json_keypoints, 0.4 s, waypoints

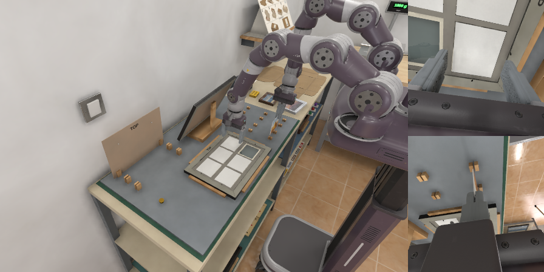R 366 -108 114, 0 28 -96, -100 2 0, 1. L 501 107 63, 0 0 -100, 100 -1 0, 80. Base. Camera 121 913 758, 44 -65 -62, -83 -56 0
{"right": {"points": [366.0, -142.1, 229.0, 376.7, -108.4, 113.9, 356.1, -108.0, 114.0]}, "left": {"points": [501.6, 107.2, 182.8, 551.7, 106.5, 62.8, 451.3, 108.0, 62.9]}, "base": [0.0, 0.0, 0.000]}

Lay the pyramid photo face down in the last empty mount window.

{"right": {"points": [367.1, -141.6, 232.0, 377.5, -107.4, 117.0, 357.5, -107.2, 117.0]}, "left": {"points": [500.7, 108.1, 185.5, 550.7, 107.1, 65.4, 450.3, 108.6, 65.6]}, "base": [0.1, -0.2, 0.000]}
